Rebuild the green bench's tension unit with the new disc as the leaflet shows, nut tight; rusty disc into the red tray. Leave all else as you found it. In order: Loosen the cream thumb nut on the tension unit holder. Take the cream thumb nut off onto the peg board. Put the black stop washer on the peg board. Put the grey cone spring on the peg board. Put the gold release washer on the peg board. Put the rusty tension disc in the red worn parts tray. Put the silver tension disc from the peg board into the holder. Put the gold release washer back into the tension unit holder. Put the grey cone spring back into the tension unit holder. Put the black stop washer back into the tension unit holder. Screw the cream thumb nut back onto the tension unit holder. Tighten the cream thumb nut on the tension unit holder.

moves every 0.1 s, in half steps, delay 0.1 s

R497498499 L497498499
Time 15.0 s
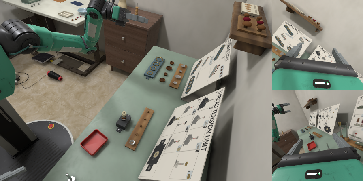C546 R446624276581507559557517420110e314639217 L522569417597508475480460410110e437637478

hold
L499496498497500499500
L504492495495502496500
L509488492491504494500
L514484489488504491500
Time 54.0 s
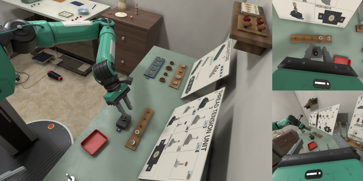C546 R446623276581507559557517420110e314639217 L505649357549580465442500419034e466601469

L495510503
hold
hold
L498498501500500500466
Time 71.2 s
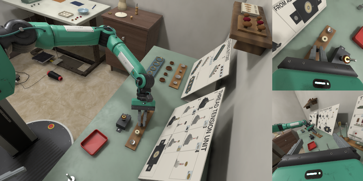C546 R446624276581507559557517420110e314639217 L525670353499579438400500500015e470611461

hold
L498486501
L498460501
L494432501502488499500
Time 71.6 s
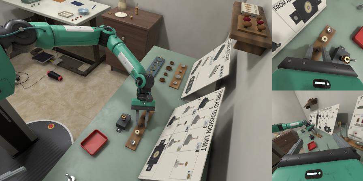C546 R446624276581507559557517420110e314639217 L525669353499579438400500501031e470611461

L488410503502462499500
L475410506500442500500
L459430509500434500500
L448454511500432500500
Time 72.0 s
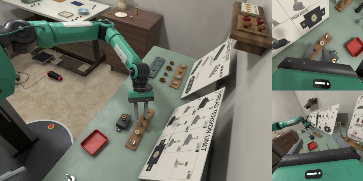C546 R446624276581507559557517420110e314639217 L523653353514579441403500477031e468603467

L437476516500430500500
L424498519498428501500
L431518517498436501500
L460534511498458501500
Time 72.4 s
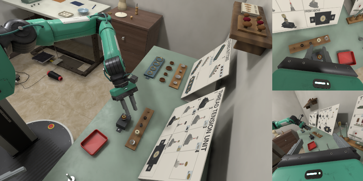C546 R446624276581507559557517420110e314639217 L510648357541579455426500433031e464599472

L484540505500480500500
L496526500
L498506501500498500500
hold
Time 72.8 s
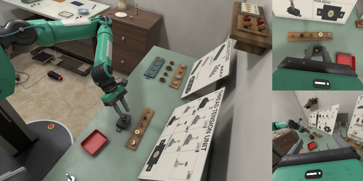C546 R446624276581507559557517420110e314639217 L505654358549579463440500420031e465602470

hold
L497512499500500500489
L497522499
L497524499
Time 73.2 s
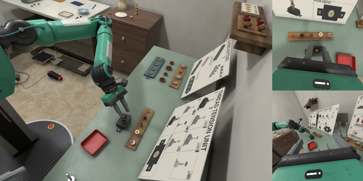C546 R446624276581507559557517420110e314639217 L504655358549579463441500420030e465602470

L499518498
L497512499
L498506501
hold
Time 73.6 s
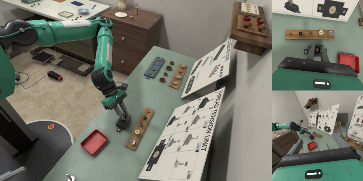C546 R446624276581507559557517420110e314639217 L504660358549579463441500420020e465604470

hold
hold
L498498501500500500479
hold
L497498499
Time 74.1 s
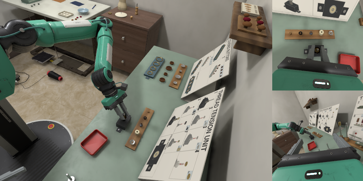C546 R446624276581507559557517420110e314639217 L504660358549579463441500420014e465604470

hold
hold
hold
L498492501
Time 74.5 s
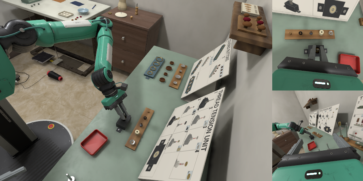C546 R446624276581507559557517420110e314639217 L504660358549579463441500420014e465604470

L498486501
L498482501
L498482501
L498488501
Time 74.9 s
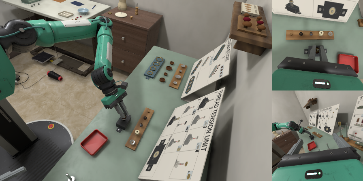C546 R446624276581507559557517420110e314639217 L504658358549579463441500420014e465603470

hold
hold
L497478499
L497458499
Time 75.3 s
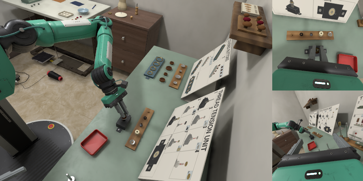C546 R446624276581507559557517420110e314639217 L504657358549579463441500420014e465603470

L498440501
L502438503
L531452516500492500500
L561476530500482500500
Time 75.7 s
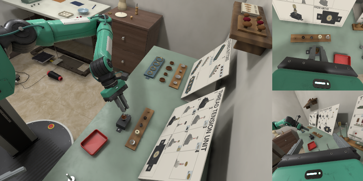C546 R446624276581507559557517420110e314639217 L507644359550579464442500418014e465600471

L583502543500474500500
L591520547500468500500
L592530546502464499500e512512485
L589538544502462499500
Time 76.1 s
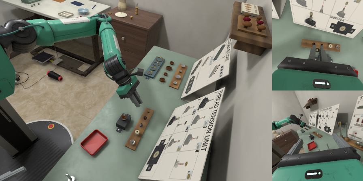C546 R446624276581507559557517420110e314639217 L523647367555579474458499409014e465600471

L569558535501466497500
L545578524499472498500
L520576513499482498500
L506560506500490500500
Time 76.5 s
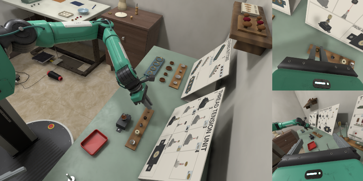C546 R446624276581507559557517420110e314639217 L537660374560579487479500402014e467605467

L498532501
hold
hold
hold
L498498501
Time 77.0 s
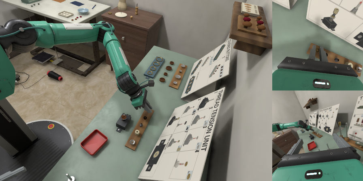C546 R446624276581507559557517420110e314639217 L537666374560579489482500402014e468608465

L499500506
L499500510
L498500513
L499502510
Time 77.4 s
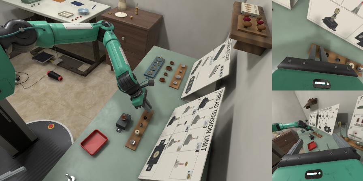C546 R446624276581507559557517420110e314639217 L537667376560579489482500402014e467607466

L499504506
L498506501
L498508501
L497508499
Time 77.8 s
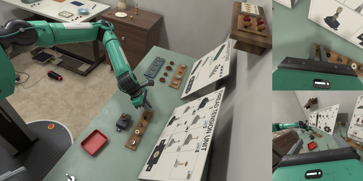C546 R446624276581507559557517420110e314639217 L537668377560579489482500402014e467607467

L497508499
L497508499
L498508501
L498498501
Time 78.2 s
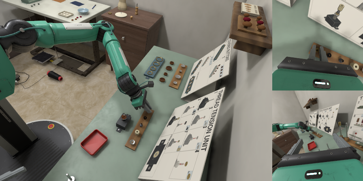C546 R446623276581507559557517420110e314639217 L537670377560579489482500402014e467608466

hold
hold
hold
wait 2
L500498500500500500524
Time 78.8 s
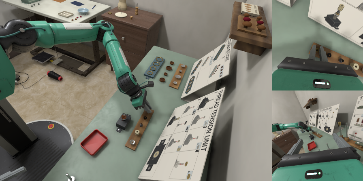C546 R446624276581507559557517420110e314639217 L537670377560579489482500402014e467608466

hold
hold
L497496499
L497492499
L497468499
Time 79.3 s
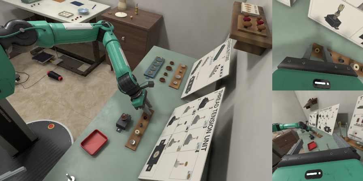C546 R446624276581507559557517420110e314639217 L537670377560579489482500402038e467608466

L496440500
L487414494502510499500
L475402487502518499500
L450414472500526500500
